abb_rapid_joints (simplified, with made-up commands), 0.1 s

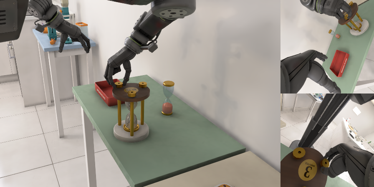R joints 80 22 -110 79 124 -71 -106, 425 -47 174, 0 0 -100, -88 47 0, 20, tips 12 23 104, 20 56 105, 6 56 105, -9 36 47, -18 35 43. L joints 63 69 -91 133 27 -54 37, 431 211 229, 20 24 -95, -77 64 0, 81, tips 13 11 103, 20 -89 104, 5 -89 105, -8 -34 56, -18 -32 50. Torso joints 930. Base. Camera -127 -685 533, 65 63 -42, 70 -71 1
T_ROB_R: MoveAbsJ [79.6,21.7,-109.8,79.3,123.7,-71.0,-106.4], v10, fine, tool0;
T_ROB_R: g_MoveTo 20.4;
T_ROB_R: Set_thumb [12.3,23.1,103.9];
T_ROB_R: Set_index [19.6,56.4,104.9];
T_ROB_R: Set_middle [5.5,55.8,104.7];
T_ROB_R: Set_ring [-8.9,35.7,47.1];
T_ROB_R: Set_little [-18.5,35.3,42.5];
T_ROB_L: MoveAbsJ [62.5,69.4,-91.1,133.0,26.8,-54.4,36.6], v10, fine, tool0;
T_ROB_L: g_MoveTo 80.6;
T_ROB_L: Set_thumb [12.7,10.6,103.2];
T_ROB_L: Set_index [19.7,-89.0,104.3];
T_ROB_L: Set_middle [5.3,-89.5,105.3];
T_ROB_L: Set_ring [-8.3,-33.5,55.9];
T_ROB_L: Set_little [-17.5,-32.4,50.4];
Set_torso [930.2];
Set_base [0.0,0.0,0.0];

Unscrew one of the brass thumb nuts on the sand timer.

T_ROB_R: MoveAbsJ [79.7,21.7,-109.9,79.5,123.6,-70.9,-106.2], v10, fine, tool0;
T_ROB_R: g_MoveTo 6.8;
T_ROB_R: Set_thumb [12.2,23.8,104.2];
T_ROB_R: Set_index [19.9,55.5,105.0];
T_ROB_R: Set_middle [5.8,54.9,104.7];
T_ROB_R: Set_ring [-9.1,35.9,47.2];
T_ROB_R: Set_little [-18.2,35.4,42.4];
T_ROB_L: Set_thumb [12.6,10.3,103.3];
T_ROB_L: Set_index [19.2,-89.0,104.3];
T_ROB_L: Set_middle [4.9,-89.5,105.3];
T_ROB_L: Set_ring [-8.3,-34.2,55.3];
T_ROB_L: Set_little [-17.3,-32.5,50.3];
Set_base [-0.2,0.1,0.0];
